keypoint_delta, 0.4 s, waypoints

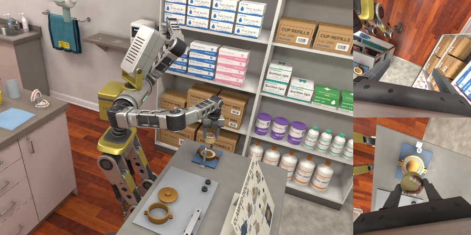R 245 892 1295, 0 100 0, 99 0 11, 55. L 2 650 1844, 0 100 0, 22 0 97, 110. Base. Camera 1052, 4 52 85, 100 -7 0

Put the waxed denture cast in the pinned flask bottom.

R504550517511501502492501500 L500500500 B500500500
